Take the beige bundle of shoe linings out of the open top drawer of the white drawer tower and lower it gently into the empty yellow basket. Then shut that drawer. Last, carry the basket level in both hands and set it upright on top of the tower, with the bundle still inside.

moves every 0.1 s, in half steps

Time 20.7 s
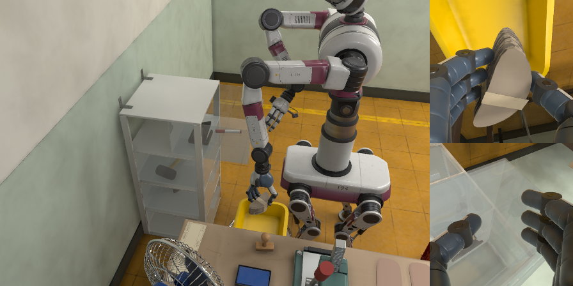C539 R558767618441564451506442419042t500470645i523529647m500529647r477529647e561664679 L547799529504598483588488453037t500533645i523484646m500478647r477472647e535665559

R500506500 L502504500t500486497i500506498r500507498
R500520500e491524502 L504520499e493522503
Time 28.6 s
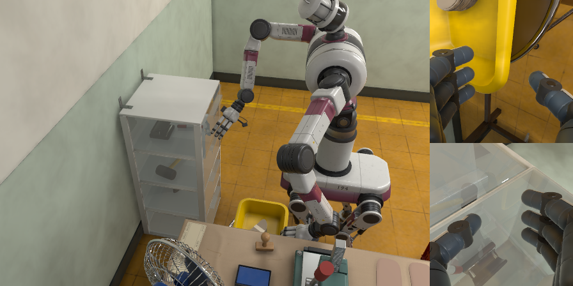C539 R500788630440563451497437422042t500470645i523529647m500529647r477529647e553683696 L573827494449583520581555481057t500538645i523464647m500464647r477464646e566709493

R487502503
R487502503
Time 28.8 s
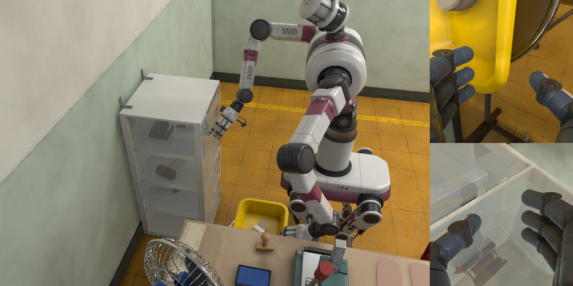C539 R499788630440563451497437422042t500470645i523529647m500529647r477529647e553684696 L574827494448583520581555481057t500538645i523464647m500464647r477464646e566709493

R487500503
R487500502
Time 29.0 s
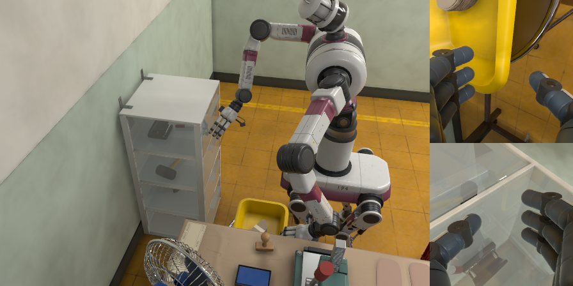C539 R498788630440563451497437422042t500470645i523529647m500529647r477529647e553684696 L573827494449583520581555481057t500538645i523464647m500464647r477464646e566709493

R487500502
R487500502
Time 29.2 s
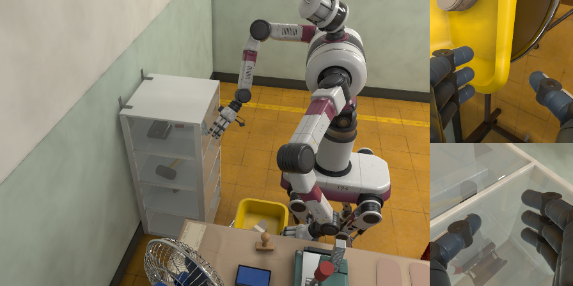C539 R497788630440563451497437422042t500470645i523529647m500529647r477528646e553684696 L574827494448583520581555481057t500538645i523464647m500464647r477464646e566709493

R485500503
R500500500
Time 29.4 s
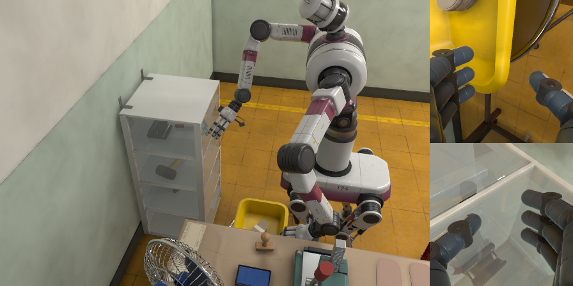C539 R497788630440563451498437422042t500470645i523529647m500529647r477528646e553684697 L574827494448583520581555481057t500538645i523464647m500464647r477464646e566709493

R500500500500502500500
Rr500499500
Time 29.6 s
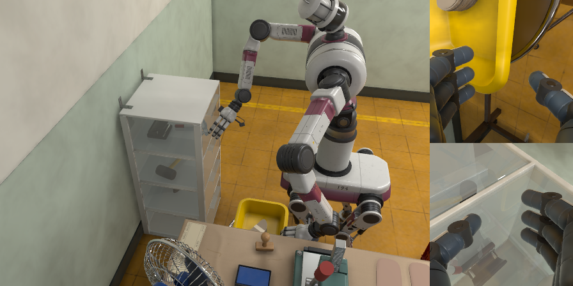C539 R497788630440563451497437422042t500470645i523529647m500529647r477528646e553684696 L573827494449583520581555481057t500538645i523464647m500464647r477464646e566709493

hold
hold
hold
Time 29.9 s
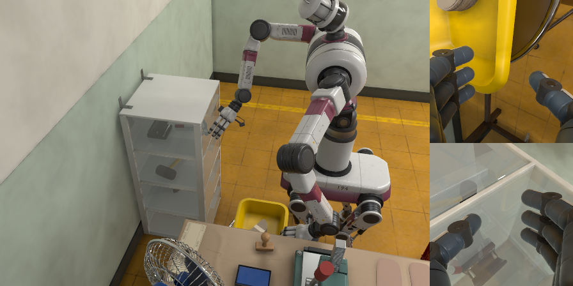C539 R497788630440563451497437422042t500470645i523529647m500529647r477528646e553684696 L573827494449583520581555481057t500538645i523464647m500464647r477464646e566709493

R519500496 Lt500495500i500505500m500505500r500505500
R539502490r500500501
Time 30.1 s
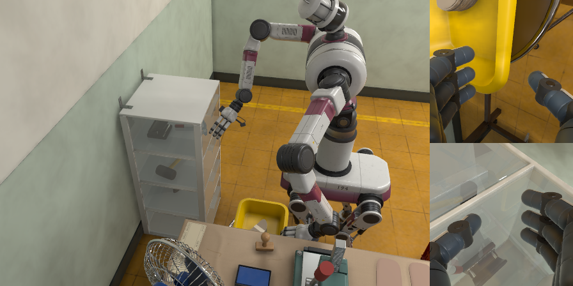C539 R499788630440563451497437422042t500470645i523529647m500529647r477528646e553684696 L573827494449583520581555481053t500537645i523466647m500466647r477466646e566709493

R562508476498500498500r500501500 Lt500495500i500505500m500505500r500505500
R573518464497498495500 Lt500495500i500504500m500504500r500504500
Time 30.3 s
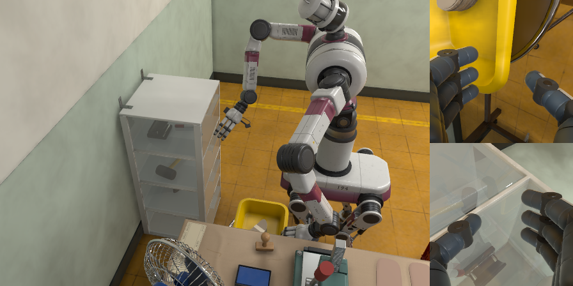C539 R506789627441563451497437423042t500470645i523529647m500529647r477528647e552683694 L573827494449583520581555481048t500534645i523468647m500468647r477468646e566709493

R572534447493496493500 Li500502500r500502500
R565546434492494490500 Li500502500r500502500
